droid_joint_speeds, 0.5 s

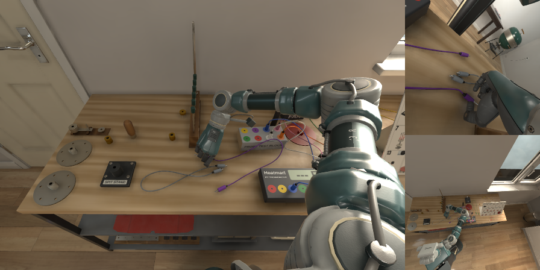R joints 79 64 -105 88 127 -70 -127, 449 -259 11, 17 15 -97, -67 75 0, 15, tips 17 26 106, 17 68 108, 6 44 74, -10 40 66, -21 39 60. Torso joints 638. Base. Camera 120 -44 597, 56 -33 -76, -51 -86 0

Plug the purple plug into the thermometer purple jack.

[0.21, 0.08, -0.04, 0.33, -0.08, 0.22, 1.06, 0.85, 0.000, 0.000, 0.000, 0.000, 0.000, 0.000, 0.000, 0.000, 0.000, 0.000, 0.000, 0.000, 0.000, 0.000, 0.000, 0.001, 0.000, 0.000, 0.000]
